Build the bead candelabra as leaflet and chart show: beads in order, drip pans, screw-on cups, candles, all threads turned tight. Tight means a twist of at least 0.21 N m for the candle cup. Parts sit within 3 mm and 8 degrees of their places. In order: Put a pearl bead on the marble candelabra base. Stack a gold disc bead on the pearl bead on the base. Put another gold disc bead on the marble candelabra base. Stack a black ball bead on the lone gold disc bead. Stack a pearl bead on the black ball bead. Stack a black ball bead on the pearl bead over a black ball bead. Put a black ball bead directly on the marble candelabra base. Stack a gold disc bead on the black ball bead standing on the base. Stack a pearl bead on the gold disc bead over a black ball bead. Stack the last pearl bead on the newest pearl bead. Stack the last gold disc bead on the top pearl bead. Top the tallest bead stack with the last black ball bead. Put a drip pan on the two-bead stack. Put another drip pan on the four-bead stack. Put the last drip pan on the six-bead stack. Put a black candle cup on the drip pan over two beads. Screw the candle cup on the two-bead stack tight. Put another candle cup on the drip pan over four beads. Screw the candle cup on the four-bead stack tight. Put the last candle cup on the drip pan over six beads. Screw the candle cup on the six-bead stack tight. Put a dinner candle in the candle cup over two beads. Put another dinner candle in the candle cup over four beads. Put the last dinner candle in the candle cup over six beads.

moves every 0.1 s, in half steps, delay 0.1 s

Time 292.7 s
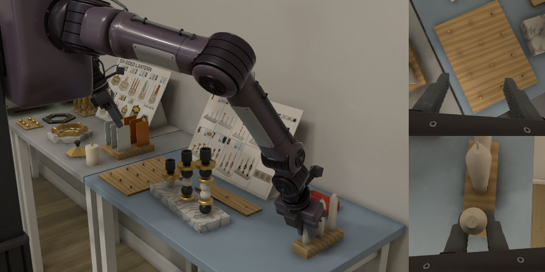C519 R568654521532588535575500433020e511534464 L433620641544590507516500401070e335526650

R498498498
hold
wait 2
R498472500
R496442501
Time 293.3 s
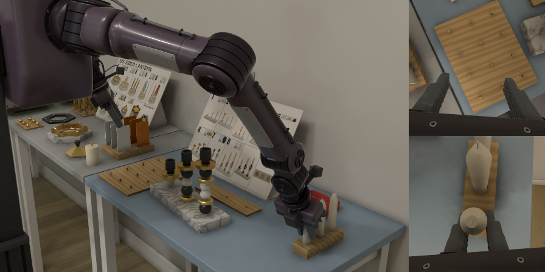C519 R568653521532588535575500433020e510533462 L433620641544590507516500401070e335526650

R485420510
R471412524500498500500
R449426543500494500500
R431446557500494502500
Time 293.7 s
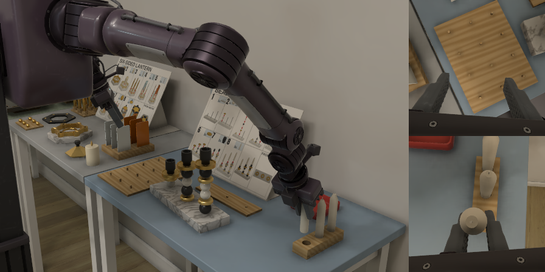C519 R564636525532588536575499434020e505527453 L433620641544590507516500401070e335526650

R424456564500494502500
R426458566500492500500
R426460564500494500500
R422460565500494500500e517492520
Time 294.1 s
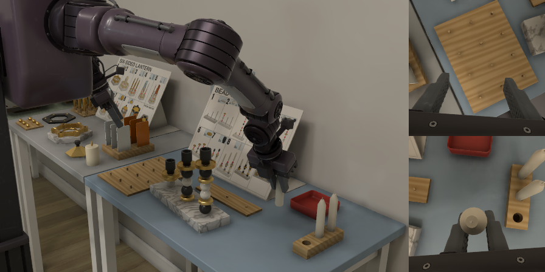C519 R548627539529588537579500438020e504526453 L433620641544590507516500401070e335526650

R422458565500492500500
R424458564500492500500
R423460562500494502500
R426458564500494502500
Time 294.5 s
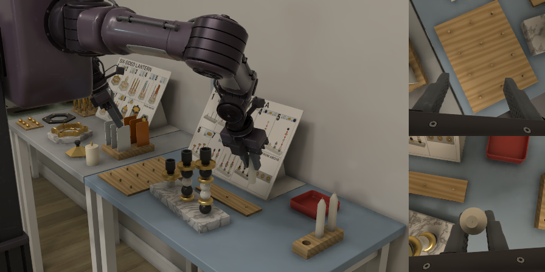C519 R531618554527588538582500442020e509525459 L433620641544590507516500401070e335526650

R424460564500494500500e536486564
R424460564500494500500
R424460564500492500500
R423464562498492500500
